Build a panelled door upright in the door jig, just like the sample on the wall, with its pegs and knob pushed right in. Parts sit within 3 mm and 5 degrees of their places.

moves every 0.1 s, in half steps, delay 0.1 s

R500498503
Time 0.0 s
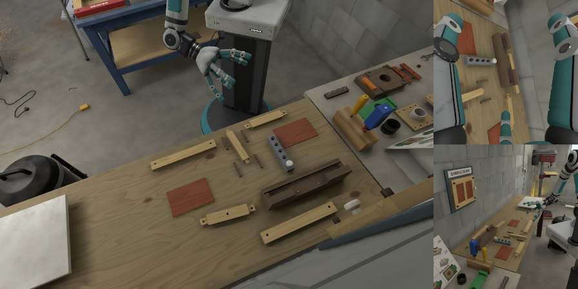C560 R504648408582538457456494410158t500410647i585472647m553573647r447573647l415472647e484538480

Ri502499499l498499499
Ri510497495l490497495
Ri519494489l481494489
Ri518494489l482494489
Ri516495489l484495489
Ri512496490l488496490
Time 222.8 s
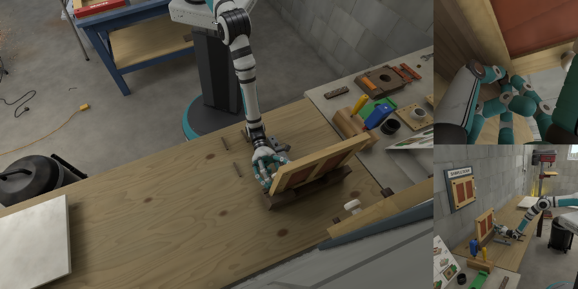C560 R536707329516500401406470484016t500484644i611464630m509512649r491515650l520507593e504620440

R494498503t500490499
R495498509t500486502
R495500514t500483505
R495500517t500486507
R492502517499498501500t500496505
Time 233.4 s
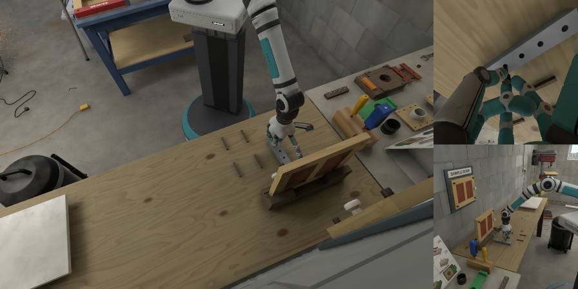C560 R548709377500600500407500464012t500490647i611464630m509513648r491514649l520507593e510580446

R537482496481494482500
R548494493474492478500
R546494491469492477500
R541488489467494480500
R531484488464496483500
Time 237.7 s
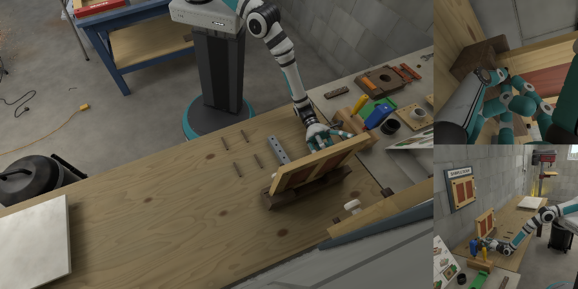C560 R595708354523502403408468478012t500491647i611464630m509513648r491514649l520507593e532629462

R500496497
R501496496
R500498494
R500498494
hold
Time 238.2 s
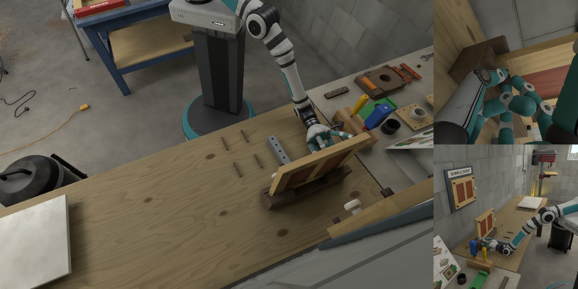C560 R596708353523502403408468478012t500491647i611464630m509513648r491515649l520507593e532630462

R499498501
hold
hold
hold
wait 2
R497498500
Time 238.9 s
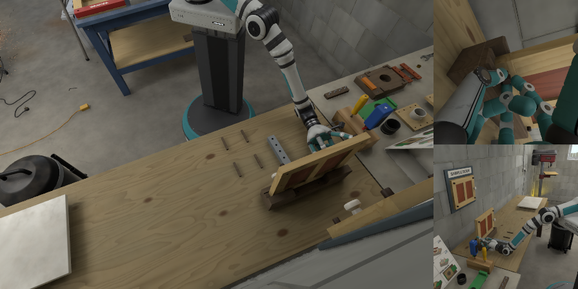C560 R596708353523502403408468478012t500491647i611464630m509513648r491515649l520507593e532631462

hold
hold
Rt500497500m500499500r501500500
Rm499500500r500499500
Rt500497500m499500500r500499500
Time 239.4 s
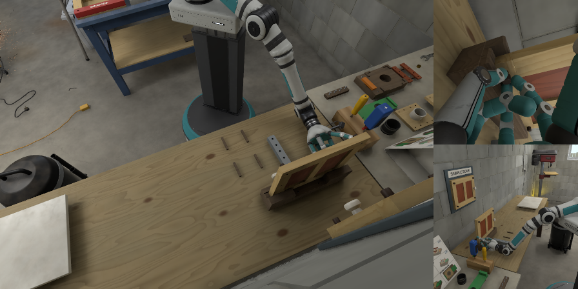C560 R596708353523502403408468478012t500491647i611464630m510513649r492515649l520507593e532631462

Rt500497500r500499500
Rt500497500
Rt500497500
Rt500497500m500499500
Rt500497500
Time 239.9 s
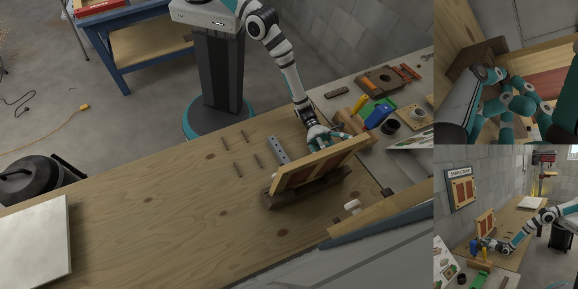C560 R596708352523502403408468478014t500488646i611464630m509513649r492515650l520507593e531631462

Rt500497500
Rt500497500
Rt500497500
Rt500497500
Rt500497500
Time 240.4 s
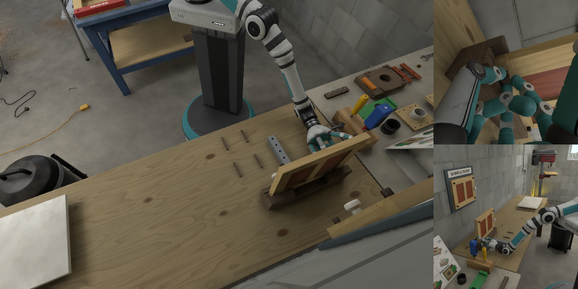C560 R596708352523502403408468478014t500487644i611464630m509512649r492515649l520507593e531631462

Rt500497500
R499500504t500486503
Rt500485503
R496498504t500483504
R494500503t500479506
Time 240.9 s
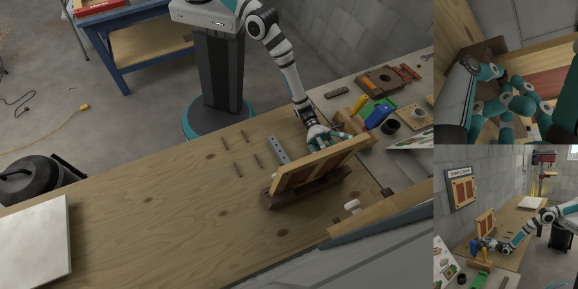C560 R596707352523502403408469478018t500482643i611464630m509512649r492515649l520507593e531631462

R494502503t500477507m500501500
R496502507
R496504513t500485506
R496508519t500494504
R491508519501498501500t500506502
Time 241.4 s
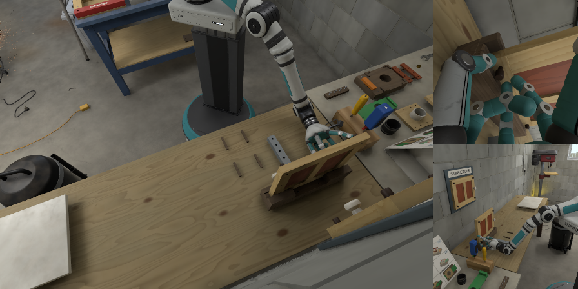C560 R594706353523501403407469478029t500465649i611464630m509513649r492515649l520507593e532628461

R479506513499488501500t500516497
R469502504499482501500t500524491
R469496493497482500500t500518492
R480490489499486499500t500504496
R491496492500492500500t500492502
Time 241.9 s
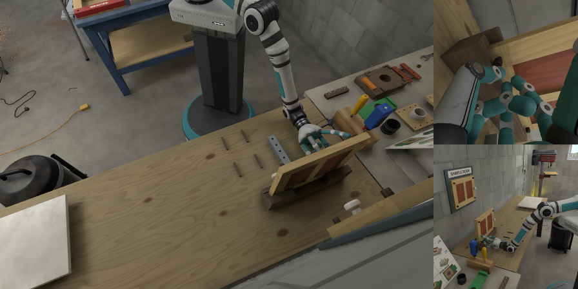C560 R589707354534500406410469468014t500487643i611464630m509513649r492515649l520507593e529622457

R501494493t500489503
R501496496
R500494497t500496501
R499494499
R500494500
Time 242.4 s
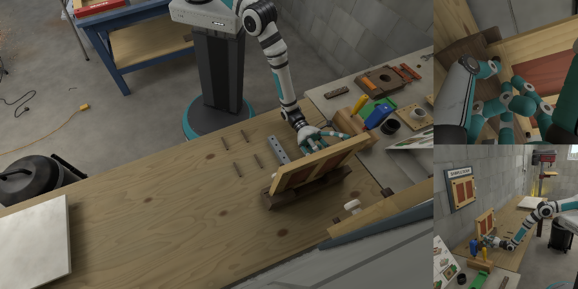C560 R589706352536500407411469466021t500476646i611464630m509513649r492515649l520507593e528622455

R501496499
R501496496
R501498493
R501498496
hold
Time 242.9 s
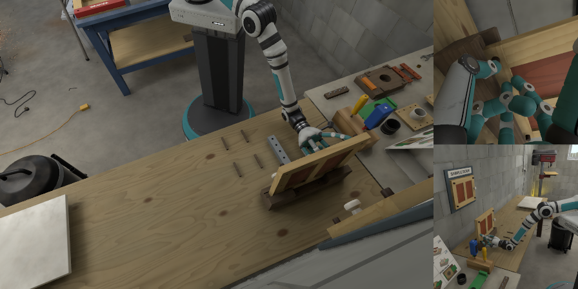C560 R590706351536500407411469466021t500476646i611464630m509513649r492515649l520507593e527623455

R497496503t500498502
R496496510t500497502
R492498517
R492498523t500499500
R491496522t500501499
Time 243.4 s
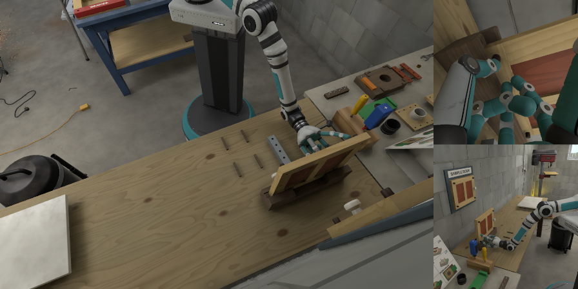C560 R589706352536500407411469466023t500474648i611464630m509513649r492515649l520507593e528622455

hold
hold
hold
R494490519
R487478534
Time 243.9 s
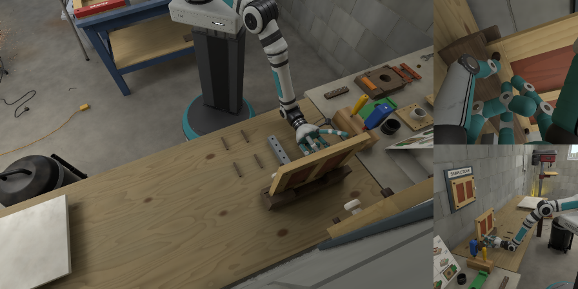C560 R588706355536500407411469466022t500475647i611464630m509513649r492515649l520507593e528620455

R490458540504500504500
R492446541512500508500
R490436543515502511500
R485434546516502512500
R479432552516500512500
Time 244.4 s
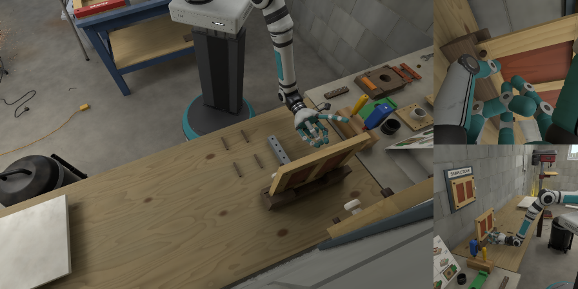C560 R585694366536511407413467463022t500475647i611464630m509513649r492515649l520507593e531598457

R474436555516500512500
R475448548513500509500
R480464536509502508500
R488484519
R497494506501500501500
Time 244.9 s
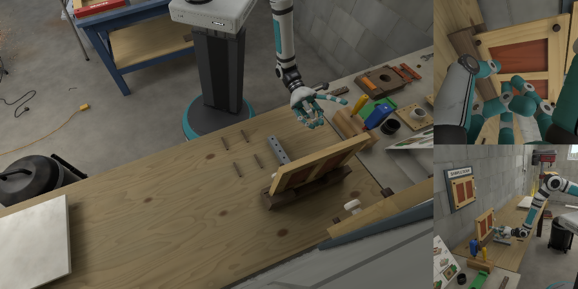C560 R579681378534524409417463459022t500475647i611464630m509513649r492515649l520507593e529572463

hold
hold
Rt500488500i496501504m504505500r495504500l499499508
Rt500485501i489503508l496498512
Rt500477504i488504509m505507502r493507502l496498512
Rt500477503i487504509m509512505r491512505l495499512
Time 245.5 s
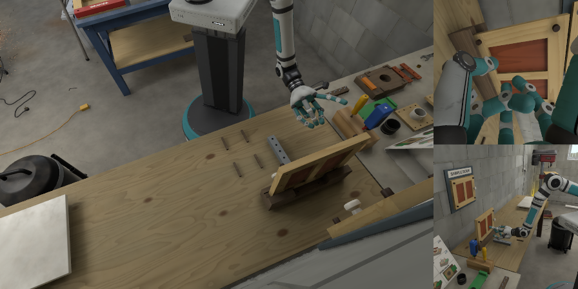C560 R579681378534525409417463459028t500470647i610465631m510514649r490516649l520506596e528571463

Rt500476501i490503507m509512504r491512504l494498511
Rt500476499i490503506m509512503r491512503l493498511
Rt500482499i490503506m509513502r491513502l493498511
Rt500488500i491503505m509513502r491513502l492498511
Rt500491500i494502503m509513501r490513501l492497510
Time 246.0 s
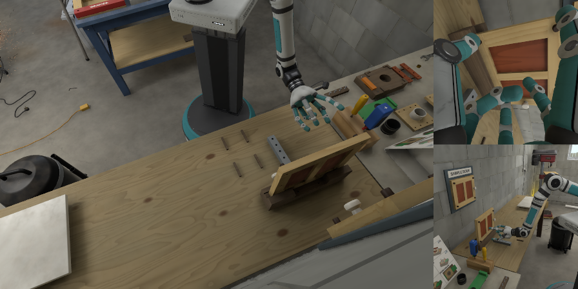C560 R579681378534525409417463459082t500431649i591470644m523531653r477532654l511503615e528571463

Rt500492499m509513500r490513500l491497510
Rt500492499m509513499r491512499l491497510
Rt500492499m510513499r491512499l490497509
Rt500494499m510513498r492511498l489497509
Rt500493499m510513498r493510498l489497508
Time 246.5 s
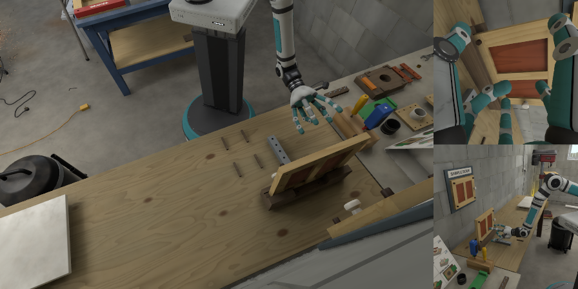C560 R579681378534525409417463459121t500418649i585472647m536550654r463551655l499499630e528571463

Rt500493498m508511497r494508497l489496508
Rt500493498m507509496r495507497l488496507
Rt500494498m505507497r495507497l488496507
Rm505508496r494508496l487496506
Rm505507497r493509496l487496505
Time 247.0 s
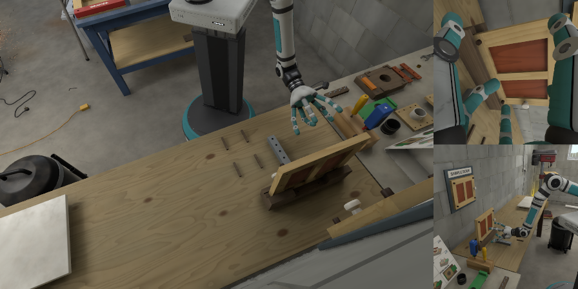C560 R579681378534525409417463459151t500408646i585472647m548565650r454563651l482494642e528571463

Rt500501500m504505497r494508496l487496505
Rl486495504
Rt500502501l486495503
Rt500502501l486495503
Rl486495502
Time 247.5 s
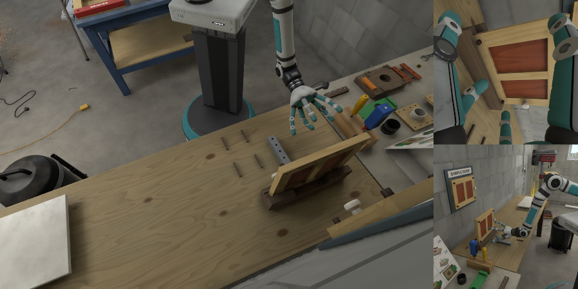C560 R579681378534525409417463459158t500407646i585472647m553572647r447573647l463488649e528571463

Rl485495501
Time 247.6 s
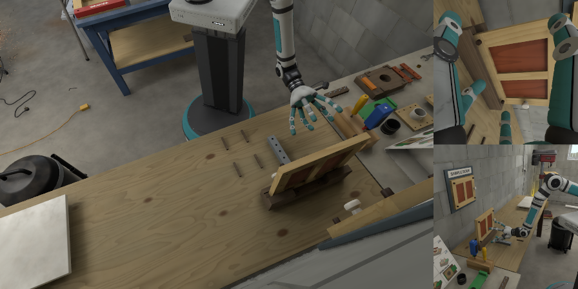C560 R579681378534525409417463459158t500408646i585472647m553572647r447573647l459487650e528571463

Rt500501500l485495500
Rt500501500l485495500
Rl485495499
Rl485495498
Rl485496497
Rl488497498
Rl492498498
Rl494498499
Rl495498499
Rl496498499
Rl496498499
Rl496499499
done
